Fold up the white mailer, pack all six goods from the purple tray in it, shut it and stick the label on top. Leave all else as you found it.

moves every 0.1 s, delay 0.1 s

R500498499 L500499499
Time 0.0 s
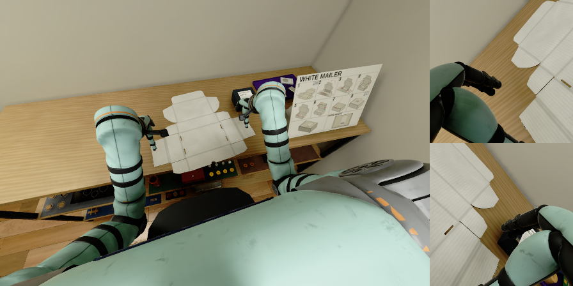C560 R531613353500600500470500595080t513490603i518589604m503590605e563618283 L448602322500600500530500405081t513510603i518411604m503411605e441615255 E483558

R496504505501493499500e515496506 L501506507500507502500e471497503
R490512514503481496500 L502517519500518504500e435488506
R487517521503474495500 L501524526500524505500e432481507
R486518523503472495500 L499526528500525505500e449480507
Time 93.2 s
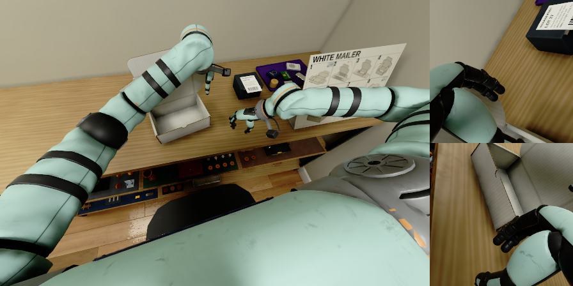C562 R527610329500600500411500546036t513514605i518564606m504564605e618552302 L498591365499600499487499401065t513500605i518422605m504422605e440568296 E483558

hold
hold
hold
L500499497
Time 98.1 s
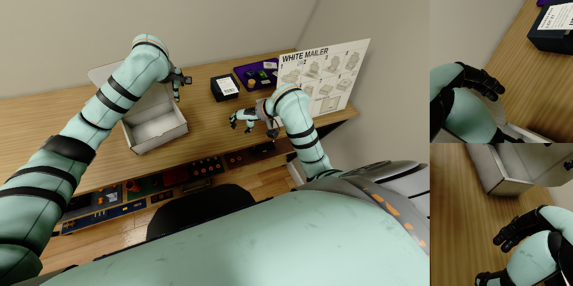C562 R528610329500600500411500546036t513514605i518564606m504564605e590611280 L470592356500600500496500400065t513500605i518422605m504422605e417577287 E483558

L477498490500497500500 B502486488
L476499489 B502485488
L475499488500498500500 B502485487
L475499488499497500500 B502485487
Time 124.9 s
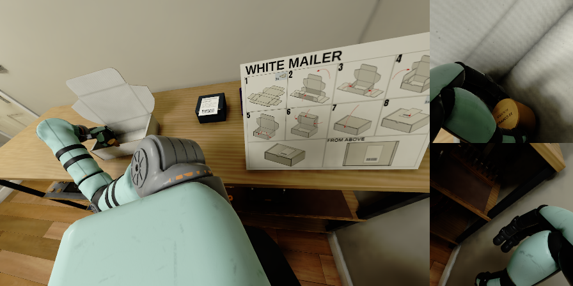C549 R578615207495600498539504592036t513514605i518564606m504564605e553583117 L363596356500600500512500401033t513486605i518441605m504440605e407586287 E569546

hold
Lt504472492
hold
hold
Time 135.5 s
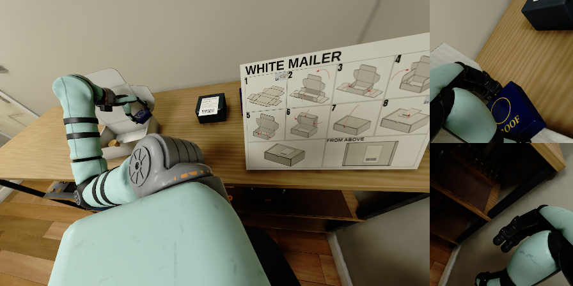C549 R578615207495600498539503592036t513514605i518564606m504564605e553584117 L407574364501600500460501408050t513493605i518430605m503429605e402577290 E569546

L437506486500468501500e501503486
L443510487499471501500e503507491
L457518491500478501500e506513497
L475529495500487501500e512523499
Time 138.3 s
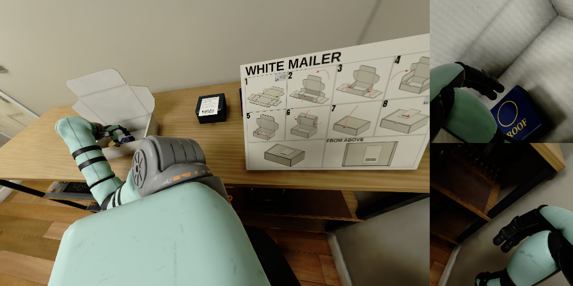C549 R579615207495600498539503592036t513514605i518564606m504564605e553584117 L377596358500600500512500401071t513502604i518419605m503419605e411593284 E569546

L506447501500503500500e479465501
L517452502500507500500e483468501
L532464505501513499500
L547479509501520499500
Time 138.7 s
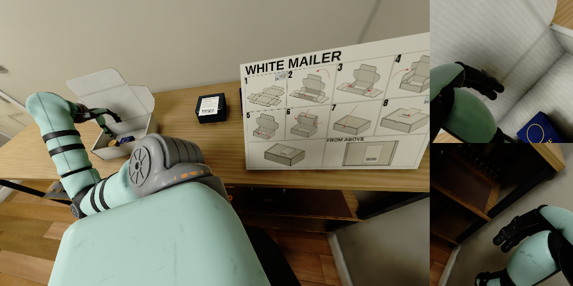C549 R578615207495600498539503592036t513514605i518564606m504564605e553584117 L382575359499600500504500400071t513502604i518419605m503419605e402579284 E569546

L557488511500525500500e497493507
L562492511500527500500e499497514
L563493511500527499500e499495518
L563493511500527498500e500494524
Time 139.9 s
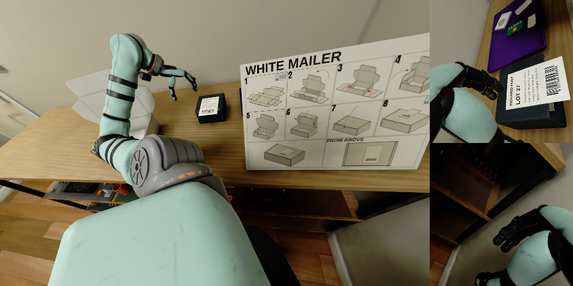C549 R579615207495600498539503592036t513514605i518564606m504564605e553584117 L462565378499600499411499455071t513502604i518419605m503419605e407567320 E569546

L556495531502519499500e538491548
L555495532502519499500e542487545
L555495532501519499500e545482541
L555495532501518499500e548480536
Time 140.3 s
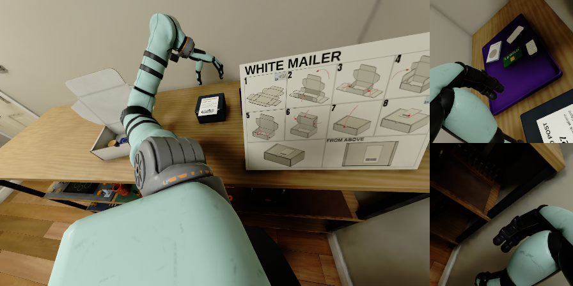C549 R578615207495600498539504592036t513514605i518564606m504564605e553584116 L486564392499600499401499484071t513502604i518419605m503419605e423561342 E569546

L554496530502515499500
L554497526502510499500
L553500521502503499500
L552502516503496499500
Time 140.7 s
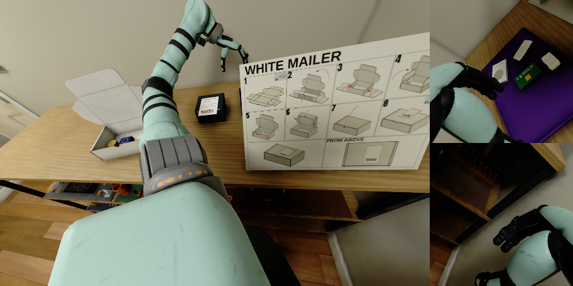C549 R578615207495600498539504592036t513514605i518564606m504564605e553583116 L510564404499600498400499503071t513502604i518419605m503419605e444550355 E569546

L551505511503487498500
L550509505502479498500
L549512501502473499500
L549513499502470499500
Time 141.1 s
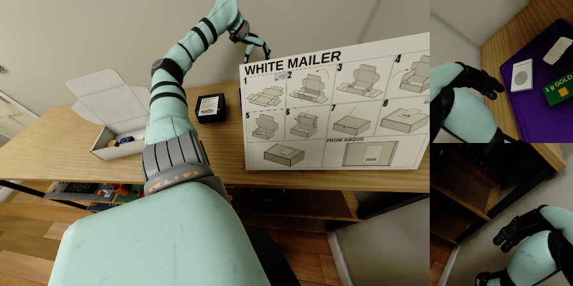C549 R578615207495600498539504592036t513514605i518564606m504564605e553583116 L533568408498600498402498480071t513502604i518419605m503419605e456540359 E569546

L549513498502468498500
L549513498502468498500
L550514497502468498500
L550513496502468498500
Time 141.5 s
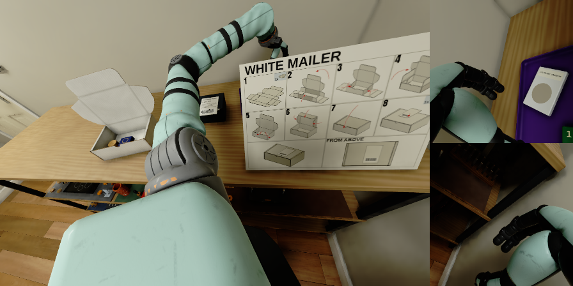C549 R578615207495600498539504592036t513514605i518564606m504564605e553583116 L554576408498600498423497437071t513502604i518419605m503419605e468541362 E569546

L543516496502474498500
L531523496503482499500
L518520497502489499500
L507508498502495499500
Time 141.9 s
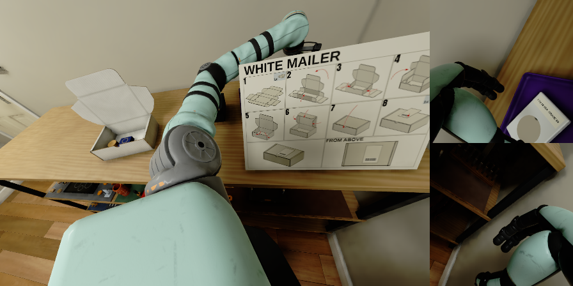C549 R578615207495600498539504592036t513514605i518564606m504564605e552583116 L569585407499600499449499414071t513502604i518419605m503419605e487551362 E569546

hold
hold
hold
hold
L500510499500499500500
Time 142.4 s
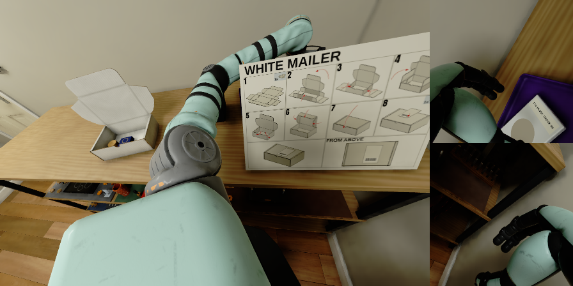C549 R578615207495600498539504592036t513514605i518564606m504564605e552583116 L571586407500600500451500413071t513502604i518419605m503419605e489552362 E569546

L500521499500498500500
L500523500500498500500
L500520500500498500500
L500516499
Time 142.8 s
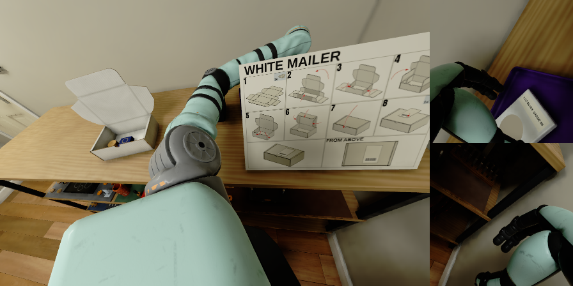C549 R578615207495600498539504592036t513514605i518564606m504564605e552583116 L571594407500600500453500411071t513502604i518419605m503419605e489556361 E569546

L499512499
L499507499
L499501499
hold
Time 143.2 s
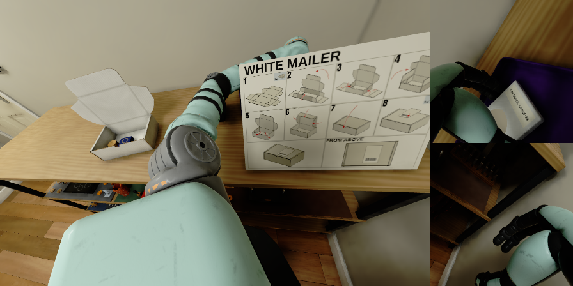C549 R578615207495600498539504592036t513514605i518564606m504564605e552583116 L571600407500600500454500411071t513502604i518419605m503419605e490558361 E569546

hold
hold
Lm500501500
L499498498
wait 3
Lt500495500i500505500m500505500
hold
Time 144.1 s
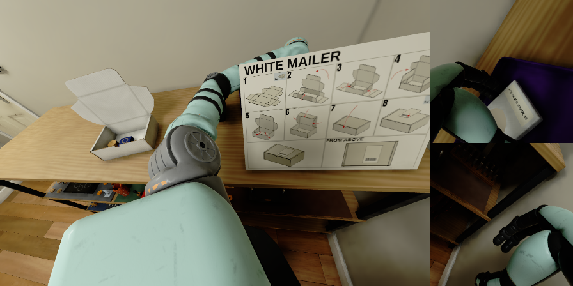C549 R578615207495600498539504592036t513514605i518564606m504564605e552583116 L571600407500600500454500411071t513502604i518419605m503419605e489558361 E569546

Lt500495500i500505500m500505500
Lt500495500i500505500m500505500
Lt500495500i500505500m500505500
Lt500495500i500505500m500505500
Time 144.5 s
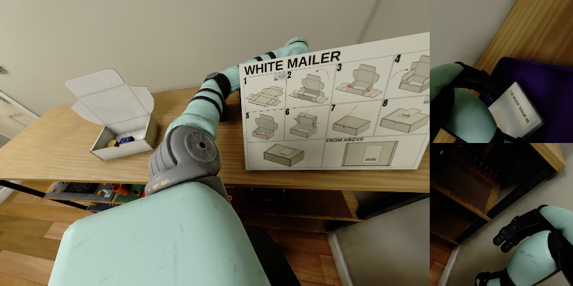C549 R578615207495600498539504592036t513514605i518564606m504564605e552583116 L571600407500600500454500411059t513497605i518425605m503425605e489558361 E569546

Lt500501500i500501500m501500500
Lt500490500i500506500m500503500
Lt501479498i500512499m500506499
Lt502470495i500518498m500510498
L499493499t502472495
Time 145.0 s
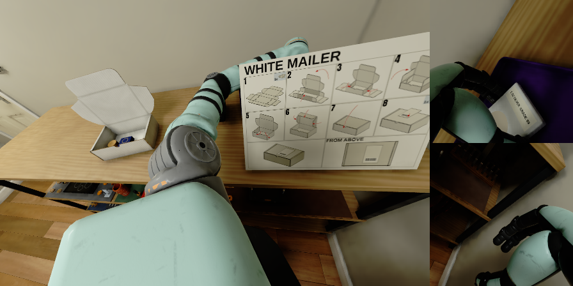C549 R578615207495600498539504592036t513514605i518564606m504564605e552583116 L571600407500600500454500411053t513493605i518428605m503427605e489558361 E569546

L498483499t502471495i499519498m500511499
L498472499
L497463498500502500500
L492462494499509500500
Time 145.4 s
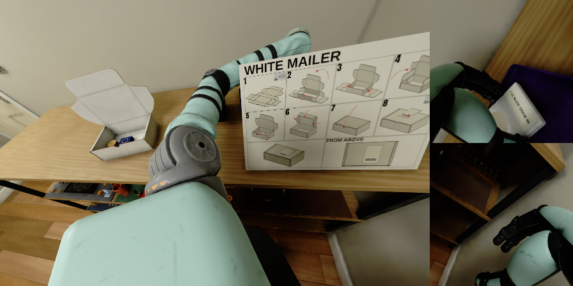C549 R578615207495600498539504592036t513514605i518564606m504564605e552583116 L571592407500600500454500411052t513493605i517428605m503428605e489556361 E569546

L483470489499518500500
L477476485500526500500
L473479483500531500500
L472480482499532500500
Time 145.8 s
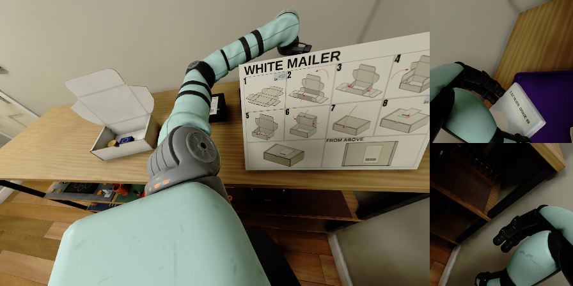C549 R578615207495600498539504592036t513514605i518564606m504564605e552583116 L563580401500600500429500429052t513493605i517428605m503428605e479548362 E569546

L472480482499533500500
L472481481499533500500
L472481481499533500500e477481493
L472480481499532500500e482488494
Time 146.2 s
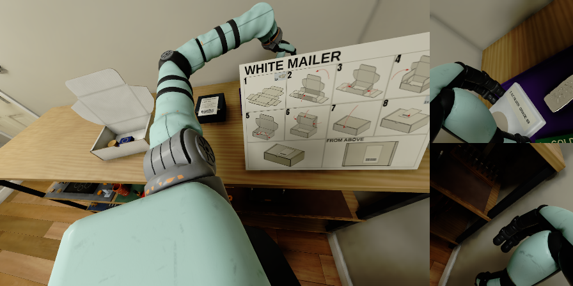C549 R578615207495600498539504592036t513514605i518564606m504564605e552583116 L552572394500600500404500472052t513493605i517428605m503428605e463537360 E569546

L471481481499532500500e486501497
L468483481499529500500e486515499
L464485482499522500500
L459488482499513501500
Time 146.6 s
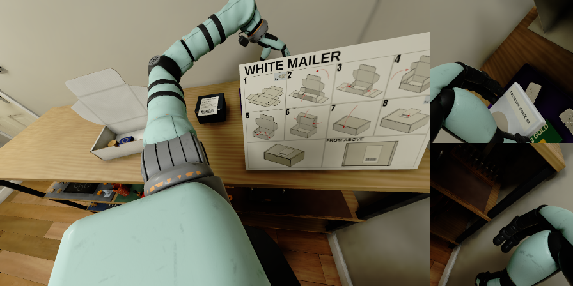C549 R578615207495600498539504592036t513514605i518564606m504564605e552583116 L539565386501600500401501517052t513493605i517428605m503428605e455538359 E569546

L453491483
L447494486499495501500t500471494
L441496487499485501500
L437498488499478502500
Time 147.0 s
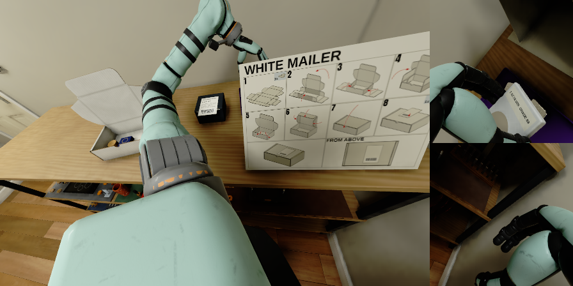C549 R578615207495600498539504592036t513514605i518564606m504564605e552583116 L518562379502600500402502518052t513493605i517428605m503428605e443552355 E569546

L435500488499474502500
L435501488499473501500
L435501488499472501500
L435502489499472501500e461510455
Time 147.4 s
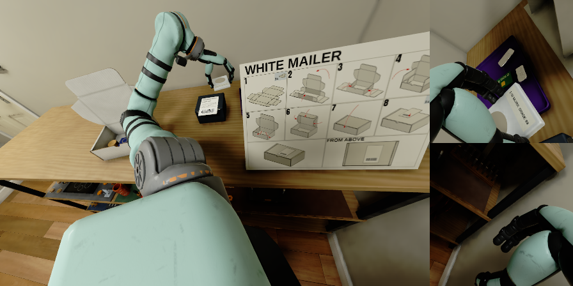C549 R578615207495600498539504592036t513514605i518564606m504564605e553583116 L490562374501600501402502479052t512493604i517428605m503427606e422562341 E569546

L434503489499472501500e466512452
L434505489499471501500e471511450
L435507489499470501500t503472495e475508448
L435509489499470501500e481508449
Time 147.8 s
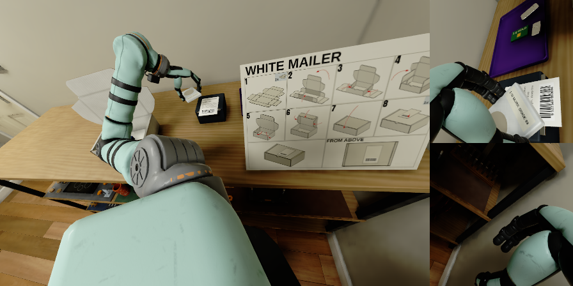C549 R579615207495600498539504592036t513514605i518564606m504564605e553584117 L462565370501600501420501439052t512493604i517428605m503427606e408569319 E569546

L435510489499470501500e487510451
L435510490499469501500e492510455
L435510490499469501500e496509460
L435511490499469501500e499510464
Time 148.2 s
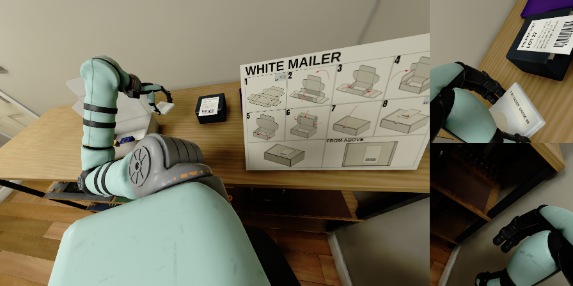C549 R579615207495600498539503592036t513514605i518564606m504564605e553584117 L434570366501600500456500410052t513493605i517428605m503428606e402574298 E569546

L435512490500469501500e502510470
L439514490500471501500e504512474
L447517491500475501500e507514484
L461524494500482501500e511521490
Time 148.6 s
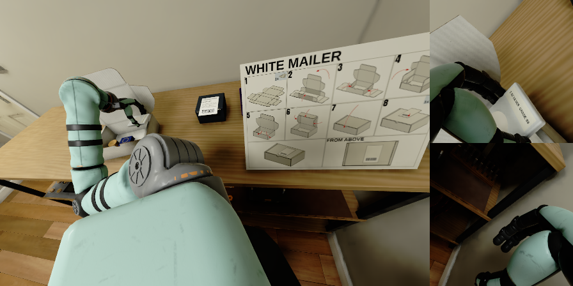C549 R578615207495600498539503592036t513514605i518564606m504564605e553584117 L407576362501600500498500400052t513493605i517428605m503428606e402579285 E569546

L478533496500489501500e517529495
L490538498e521532498
L496540499499498501500e524533499
L499534499e522528500
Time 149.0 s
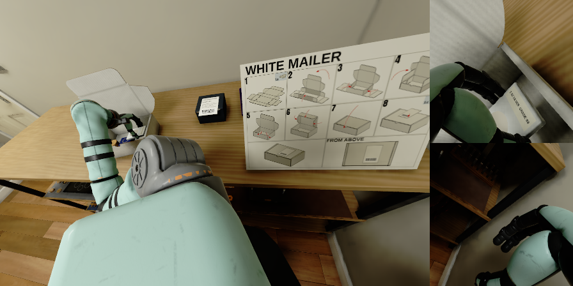C549 R579615207495600498539503592036t513514605i518564606m504564605e553584117 L399591360501600500511500401052t513493605i517428605m503428606e409591282 E569546

L500523499
L500511500
L499503500
L499500499
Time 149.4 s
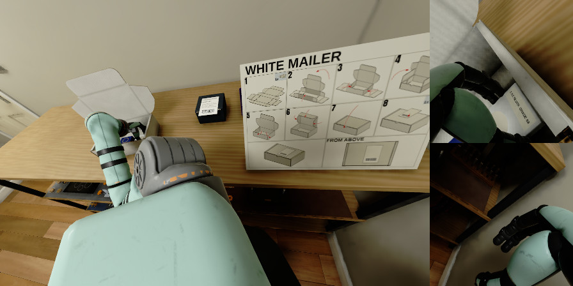C549 R578615207495600498539503592036t513514605i518564606m504564605e553584117 L399600360500600499512499401052t513493605i517428605m503428606e416600282 E569546

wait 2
Lt500485499i500510500m500506499
Lt500499500i500500501m500501500
Lt500501500i500499500m500499500
L499498500t500501500i500498500m500498500
Lt500501500m500498500
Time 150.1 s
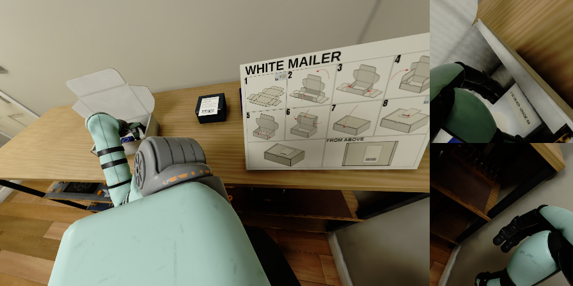C549 R578615207495600498539503592036t513514605i518564606m504564605e553584117 L399600360500600499512499401056t513495605i517427606m503427606e417600282 E569546

Lt500502500i500498500m500497500
Lt500508500i500493500m500493500
Lt500506500m500495500
Li500497500m500498500
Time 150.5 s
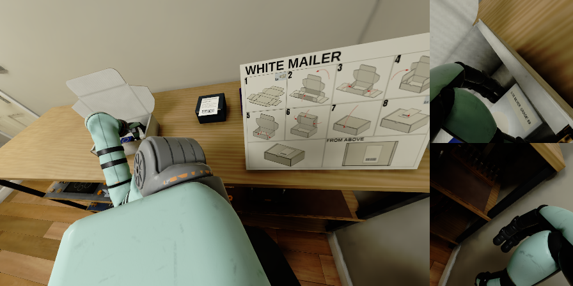C549 R578615207495600498539503592036t513514605i518564606m504564605e553584117 L399600360500600499512499401063t513498605i517424606m503423606e416600282 E569546

hold
Lt500499500
L500498500
L500494500
L499487499
L499471499
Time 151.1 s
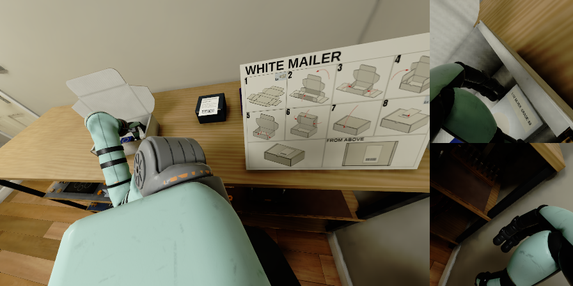C549 R578615207495600498539503592036t513514605i518564606m504564605e553584117 L399599360500600499512499401068t513501605i517420606m503420606e416599282 E569546

L500452500e473465502
L507445502501504500500e472458505
L518451504501510499500e476458505
L533463507500517499500e484469512
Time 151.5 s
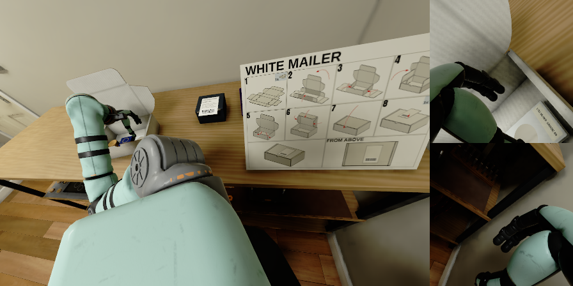C549 R579615207495600498539503592036t513514605i518564606m504564605e553584117 L400582361499600500510500400068t513501605i517420606m503420606e406585283 E569546

L549477511500524500500e492482520
L559485514500530500500e496488526
L563488515500532499500e500490535
L564489515500532498500e503492539
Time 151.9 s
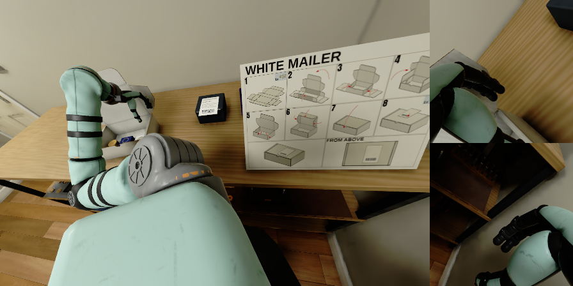C549 R578615207495600498539503592036t513514605i518564606m504564605e553584117 L420570365499600500475499403068t513501605i517420606m503420606e400574291 E569546

L564490514500532499500e507492544
L563490514500532499500e511492547
L564490514500532498500e518491552
L565490514500531499500e523491553
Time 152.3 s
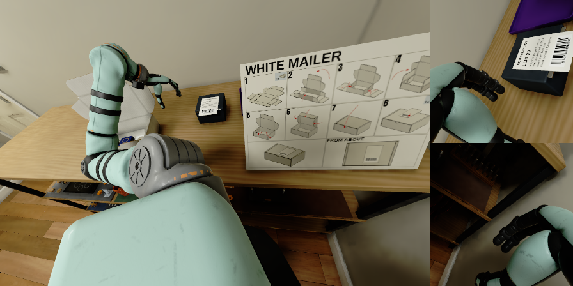C549 R578615207495600498539504592036t513514605i518564606m504564605e553584117 L448566371499600499433499426068t513501605i517420606m503420606e403569310 E569546

L565491514501531499500e529491553
L564492514501530498500e534491550
L564492514501529498500e538489547
L564492514501529499500e543484545
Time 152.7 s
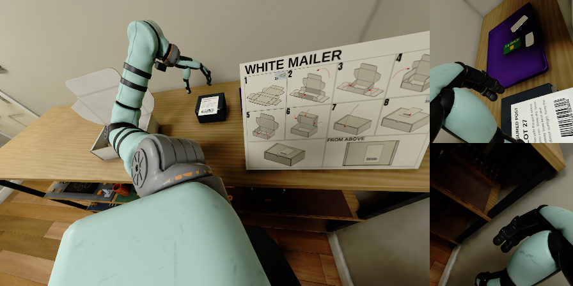C549 R578615207495600498539504592036t513514605i518564606m504564605e553583116 L477562378499600499407499464068t513501605i517420606m503420606e415564333 E569546

L563493513501528499500e547481541
L563497513501525498500e547481534
L561503513502520498500e545482527
L558511513502512498500e542484520
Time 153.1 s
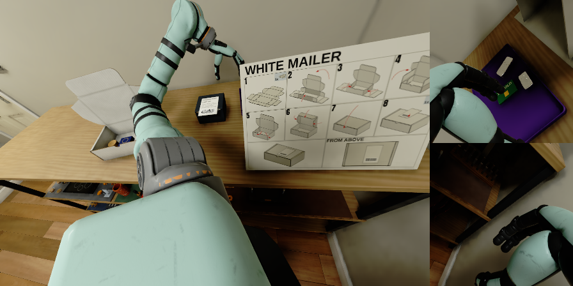C549 R578615207495600498539504592036t513514605i518564606m504564605e553584116 L505561384499600498400499506068t513501605i517420606m503421606e435555351 E569546

Re500500499 L557519513501505498500e538487516
Re500500500 L554526513502500498500e535490512
L552532514502495498500e534497510
L544535512502493498500e530508508
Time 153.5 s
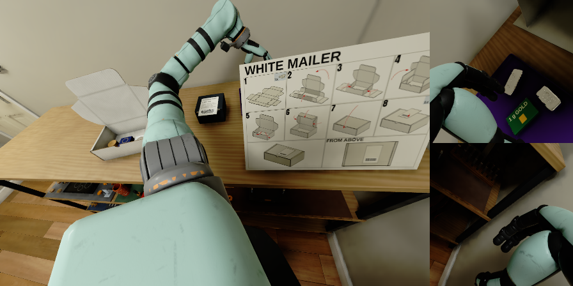C549 R578615207495600498539504592036t513514605i518564606m504564605e552584116 L530570390498600498401499517068t513501605i517420606m503421606e451548358 E569546

L532538508502495498500
L519529504
L508513501501499498500
hold
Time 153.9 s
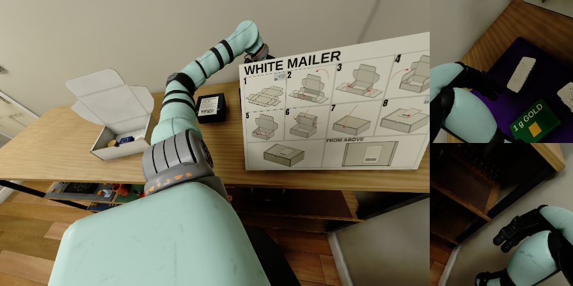C549 R578615207495600498539504592036t513514605i518564606m504564605e552584116 L544586394499600499401499510068t513501605i517420606m503421606e461553361 E569546

L500498499
hold
L500505499t500497500i500503500m500503500
L500515499
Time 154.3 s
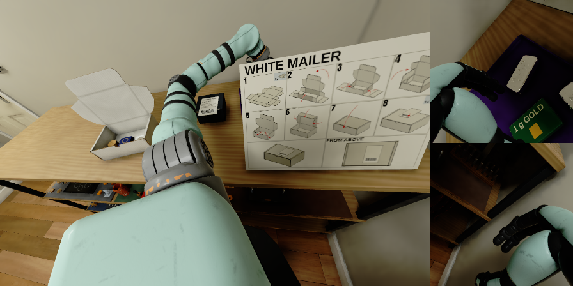C549 R578615207495600498539504592036t513514605i518564606m504564605e552584116 L545586395500600499400500509068t513501605i517420606m503421606e462554361 E569546

L501521500501501500500t500499500i500500499m501500500
L501521500t500493500i500502500m500502499
L500519499t500499500i501500500m500501500
L500515499t500494500i500504500m500502499
